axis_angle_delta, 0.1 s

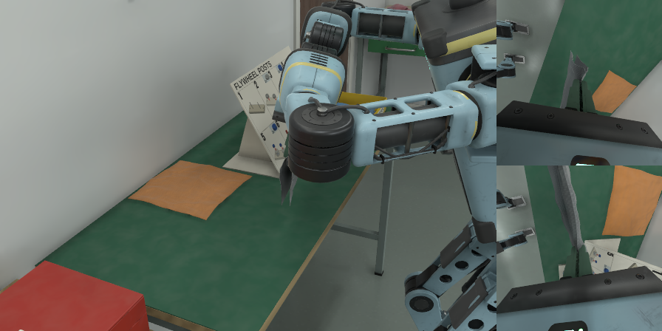R 419 -71 217, 25 -2 -97, 97 2 25, 2. L 424 116 217, 25 0 -97, 97 1 25, 2. Base. Camera 279 1144 721, 20 -87 -46, -98 -21 -4

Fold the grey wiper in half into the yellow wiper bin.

right position: 0.0 0.0 0.0; gripper: 0.3
left position: 0.0 0.0 0.0; rotation: 0.66 0.12 0.75 0.1; gripper: 0.3
base: -1.8 -3.2 1.6
